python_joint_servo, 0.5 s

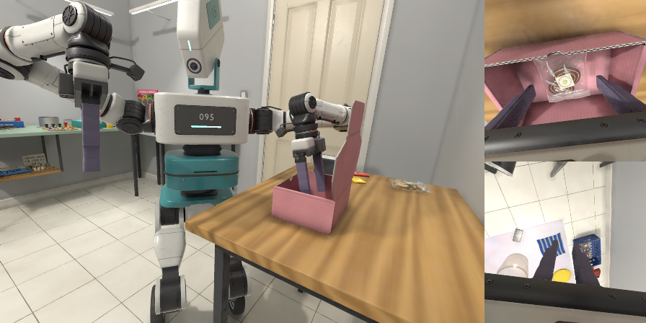R joints 138 54 -113 111 -71 88 -56, 446 -253 971, 26 0 -97, 91 33 24, 29. L joints 100 64 -86 132 -93 101 -75, 382 285 852, 20 16 -97, -63 77 0, 125. Torso joints 211. Base. Camera 912 -108 1090, -93 29 -24, 29 96 5
right.servo_j([2.409, 0.940, -1.975, 1.937, -1.237, 1.528, -0.984])
right.gripper.move(0.029)
left.servo_j([1.742, 1.124, -1.499, 2.296, -1.621, 1.759, -1.309])
left.gripper.move(0.125)
torso.move(0.211)
base.move(0.000, 0.000, 0.000)

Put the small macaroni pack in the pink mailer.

right.servo_j([2.408, 0.940, -1.975, 1.937, -1.238, 1.526, -0.985])
left.servo_j([1.920, 1.111, -1.399, 2.260, -1.391, 1.910, -1.313])
